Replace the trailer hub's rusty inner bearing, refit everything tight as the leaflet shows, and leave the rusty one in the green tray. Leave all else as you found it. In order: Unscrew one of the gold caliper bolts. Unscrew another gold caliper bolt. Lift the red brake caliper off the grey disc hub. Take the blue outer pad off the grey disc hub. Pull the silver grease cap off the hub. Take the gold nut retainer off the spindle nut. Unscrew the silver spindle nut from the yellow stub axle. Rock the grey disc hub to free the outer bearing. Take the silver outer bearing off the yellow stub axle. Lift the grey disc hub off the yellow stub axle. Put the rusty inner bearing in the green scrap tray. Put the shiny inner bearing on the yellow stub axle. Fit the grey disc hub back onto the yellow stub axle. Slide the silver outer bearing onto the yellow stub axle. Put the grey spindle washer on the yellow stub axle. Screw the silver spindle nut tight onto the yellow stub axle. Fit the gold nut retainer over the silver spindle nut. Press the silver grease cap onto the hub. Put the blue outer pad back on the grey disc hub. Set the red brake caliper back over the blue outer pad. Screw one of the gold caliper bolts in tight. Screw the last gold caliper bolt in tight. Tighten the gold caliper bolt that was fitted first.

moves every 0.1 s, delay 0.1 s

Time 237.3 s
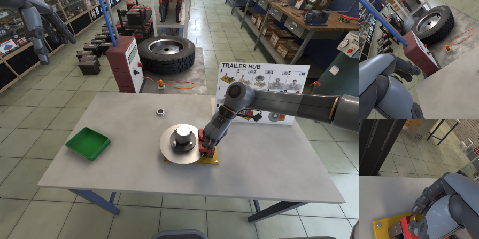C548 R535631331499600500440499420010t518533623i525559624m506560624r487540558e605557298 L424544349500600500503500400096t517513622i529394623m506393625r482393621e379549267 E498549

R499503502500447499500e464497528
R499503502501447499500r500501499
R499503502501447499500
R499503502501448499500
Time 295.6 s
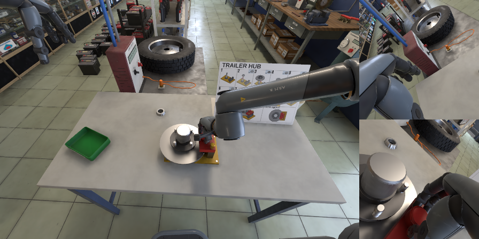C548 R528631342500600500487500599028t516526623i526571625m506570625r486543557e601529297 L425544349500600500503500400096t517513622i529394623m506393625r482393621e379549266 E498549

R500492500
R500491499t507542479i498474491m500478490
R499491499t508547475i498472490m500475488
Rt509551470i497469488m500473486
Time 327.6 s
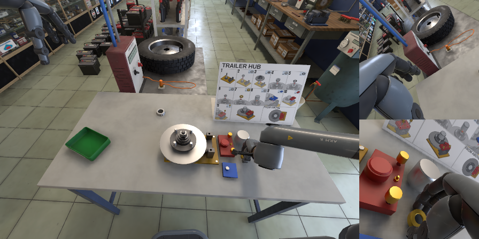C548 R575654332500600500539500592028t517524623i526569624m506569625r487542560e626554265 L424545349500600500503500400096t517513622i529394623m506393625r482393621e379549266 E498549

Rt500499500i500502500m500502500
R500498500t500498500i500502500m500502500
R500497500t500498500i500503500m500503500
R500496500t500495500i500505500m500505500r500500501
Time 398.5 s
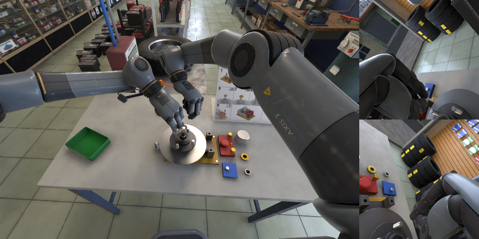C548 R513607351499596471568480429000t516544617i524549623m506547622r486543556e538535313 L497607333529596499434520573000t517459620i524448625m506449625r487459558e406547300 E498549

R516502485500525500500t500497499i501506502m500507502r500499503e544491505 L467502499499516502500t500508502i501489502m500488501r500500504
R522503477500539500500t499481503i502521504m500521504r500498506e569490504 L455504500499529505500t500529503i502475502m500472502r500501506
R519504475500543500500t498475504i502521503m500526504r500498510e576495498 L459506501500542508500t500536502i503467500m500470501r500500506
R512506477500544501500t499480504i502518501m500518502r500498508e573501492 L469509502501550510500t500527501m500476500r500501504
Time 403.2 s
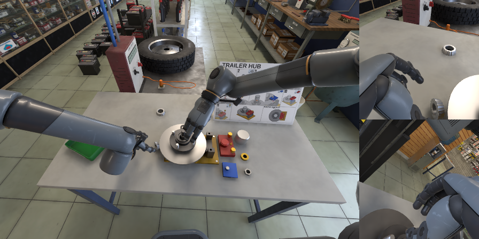C548 R514616334472596493452480415031t517523624i526571624m506571625r487540566e589532306 L469643338552580530560491420042t517494624i527415625m506456575r487460567e402539296 E498549

L510511498500499498500t500498500e584464540
L500505507502499501500t500499500e572469526
L501504507e535491510
L502506502t500502500i500500499e514503505
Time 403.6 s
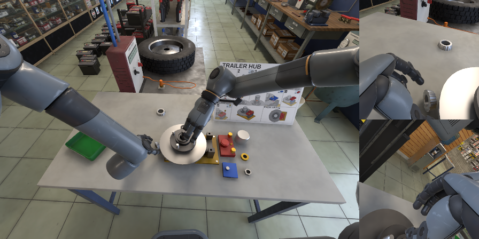C548 R514616334472596492452479415031t517523624i526571624m506571625r487540566e588532306 L471647338553579531560491421037t517491624i527418625m506456575r487460567e426530307 E498549

L501506502t500499500i500504500m500500499r500500499
L503506503t500492499i499510499m500500497r500500497
L505506503t501485499i499515498
L506506502t500501500i501495500m500500501r500500501
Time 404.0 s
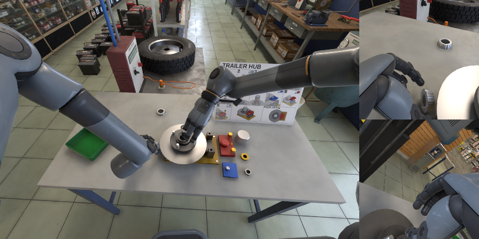C548 R515616334473596493452480415031t517523624i526571624m506571625r487540566e589532306 L474650339553579531561491421029t517486624i526425625m506456573r487460565e430532309 E498549

L505506502
L502504501
hold
L500500500t500502500
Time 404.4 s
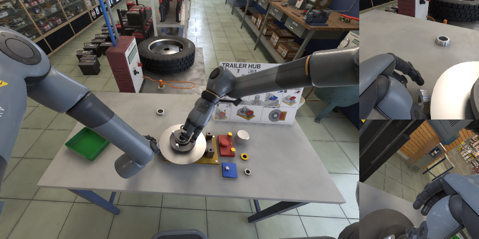C548 R514616334472596493452480415031t517523624i526571624m506571625r487540566e589532306 L475652340553579531561491421035t517489624i527418625m506456575r487460566e431534309 E498549

Lt500498500i500502500
Lt500496500i499505500
hold
Lt500497500i499505500
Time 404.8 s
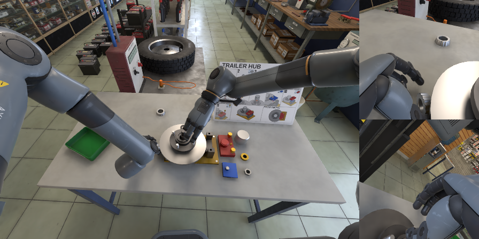C548 R514616334472596493452480415031t517523624i526571624m506571625r487540566e588532306 L475652340553579531561491421032t517487624i526421625m506456575r487460566e430534309 E498549

Lt500497500i499505500
Lt500497500i499505500
Lt500496500i499505500
Lt500496500i499505500
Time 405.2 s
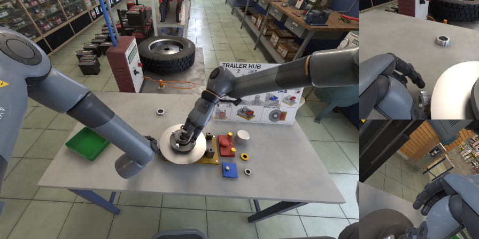C548 R514616334472596493452480415031t517523624i526571624m506571625r487540566e589532306 L475652340553579531561491421026t517484624i526427625m506456575r487460566e431534309 E498549

Lt500495500i499506500
Lt500495500i499506500
Lt500499500i500502500
Lt501494499i500506498m500500499
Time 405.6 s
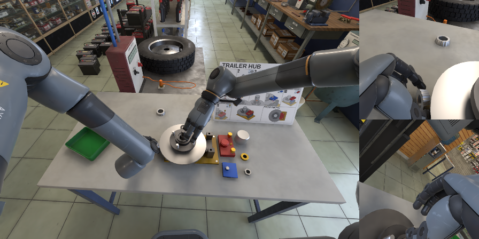C548 R514616334472596493452480415031t517523624i526571624m506571625r487540566e589532306 L475652340553579531561491421020t517481624i525432626m506456575r487460566e431534309 E498549

Lt501488497i499512496m500500497r500500497
Lt502483496i499516495
Lm500500497r500500497
Lt503484497i499516495m500500497r500500497
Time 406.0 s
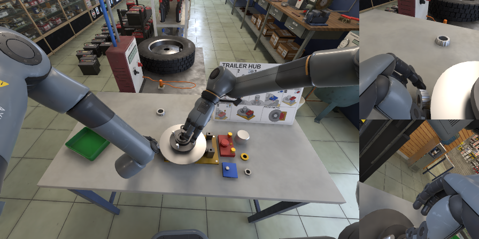C548 R514616334472596493452480415031t517523624i526571624m506571625r487540566e589532306 L475652340553579531561491421018t516479623i525433625m506456572r487459564e431534309 E498549

Lm500500497r500500497
Lm500500497r500500497
hold
L499499500m500500497r500499497
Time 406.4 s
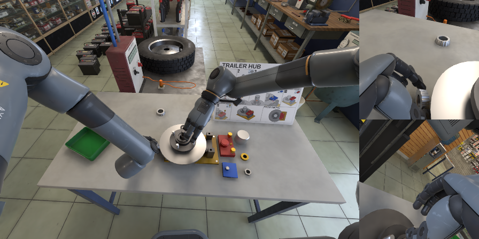C548 R514616334472596493452480415031t517523624i526571624m506571625r487540566e589532306 L475652340553579531561491421018t516479623i525433625m506456568r487459560e431534309 E498549

L496493497
L491486495m500500497r500499498
L484483500498503505500e484478489
L479483508494507512500m500499498r500499499e483473485
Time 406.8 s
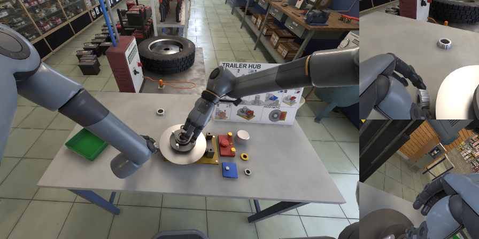C548 R514616334472596492452479415031t517523624i526571624m506571625r487540566e588532306 L471647339551581529560492420018t516479623i525433625m506456565r487458557e427528307 E498549

L477487519491512519500e491471486
L477492528489516524500e508474492
L478495532490518527500e520480498
L480495533492518528500e525487501
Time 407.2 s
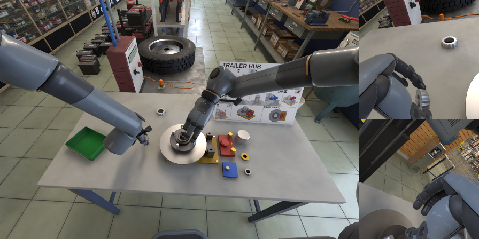C548 R514616334472596493452480415031t517523624i526571624m506571625r487540566e589532306 L460644349525597508543497410018t516479623i525433625m506455563r486457557e428518303 E498549

L480495532494518529500e522495503
L479495531496518529500e514503505
L478496529498518529500e505510506
L477498528499518530500e499516507
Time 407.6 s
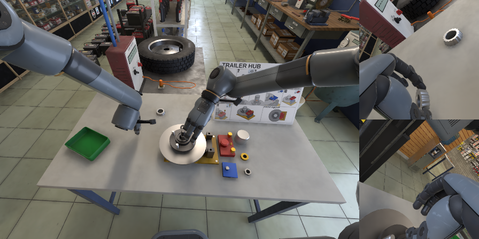C548 R514616334472596493452480415031t517523624i526571624m506571625r487540566e588531306 L449643363482598501516504401018t516479623i525433625m506455563r486457557e434519305 E498549

L477499527502518530500e497519507
L478499527504518529500e495521507
L480504525505516526500e495526508
L482511521506514522500e496529508
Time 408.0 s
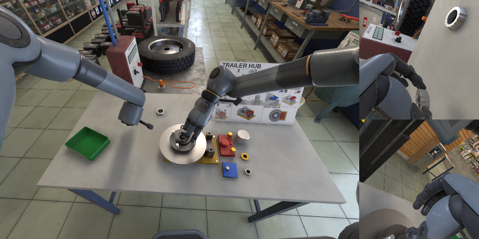C548 R514616334472596493452480415031t517523624i526571624m506571625r487540566e589531306 L438643375445582514488508401018t516479623i525433625m506455563r486457557e433528308 E498549

L489519512505509514500e494532507
L496522504e491528504
L499515500501501501500e494518502
hold
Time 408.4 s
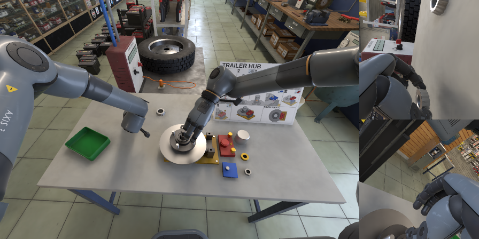C548 R514616334472596493452480415031t517523624i526571624m506571625r487540566e589531306 L435650378437574522479510403018t516479623i525433625m506455563r486457557e430539310 E498549

Lt505484497
L500499500
hold
L500503500
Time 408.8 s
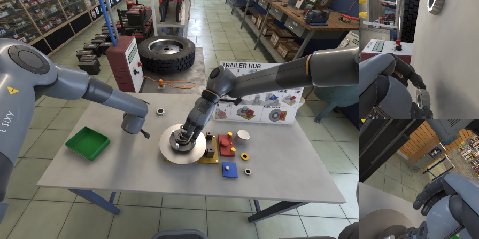C548 R514616334472596493452480415031t517523624i526571624m506571625r487540566e589531306 L435650379437574522478510403019t518479623i525433625m506455563r486457557e430539310 E498549

L500507500
L500508500
L500508499t501487497i499513496
L501505499t500495499i499505499
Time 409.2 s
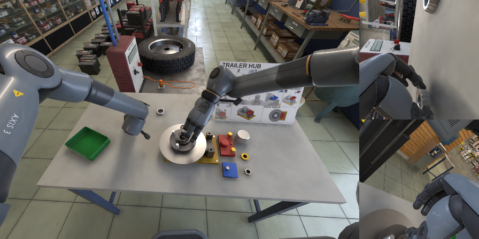C548 R514616334472596493452480415031t517523624i526571624m506571625r487540566e589531306 L435653379437574522478510403019t517479623i525433625m506455563r486457557e431542310 E498549

Lt500501500i500499500
L500500500t501501500
Lt501501500i500498500
Lt500502500i500498500
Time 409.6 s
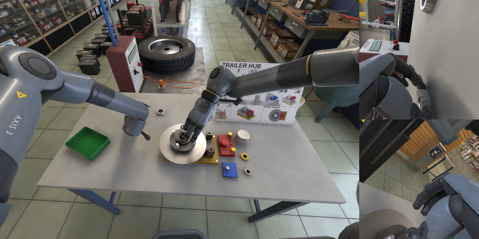C548 R514616334472596493452480415031t517523624i526571624m506571625r487540566e589531306 L435654379437574522478510403022t517481623i526431625m506455563r486457557e431542311 E498549

Lt500505500i500494500m500500501r500500501
Lt500511500i501487500m500501505r500501505
Lt500511500m500500506r500502506
Lt500509500i500494500m500500506r500502507
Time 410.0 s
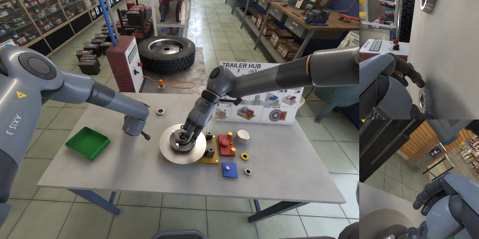C548 R514616334472596493452480415031t517523624i526571624m506571625r487540566e589531306 L435654379437574522478510403036t516490623i527419625m506456568r487459561e431542311 E498549

Lm500500506r500501505
Lt501503500i500501500m500501505
Lt501501500
Lt501500500r500500501
Lt501499500
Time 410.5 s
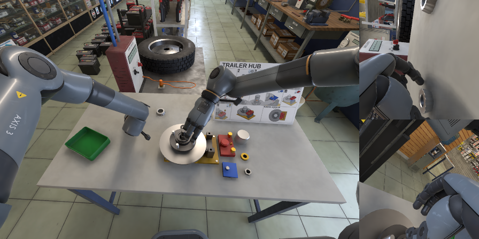C548 R514616334472596493452480415031t517523624i526571624m506571625r487540566e589531306 L435654379437574522478510403039t516494623i527419625m506457574r487460567e431542311 E498549

Lt502498500
Lt502497500
L500499500
L499487501499497495500t502497500
L498472501497493490500t501497500e478479491
L498464501496491487500t499497500e469476486
L498465501497491487500e472479485
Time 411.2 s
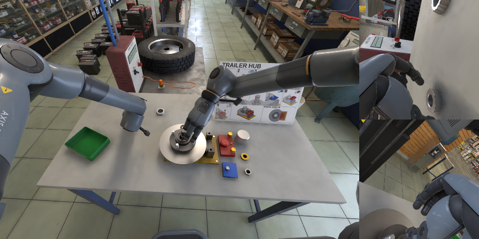C548 R514616334472596492452479415031t517523624i526571624m506571625r487540566e588531306 L435646378443581516486509401036t518490623i527419625m506457574r487460567e423535307 E498549

L499478500498494491500
hold
L501499501
hold
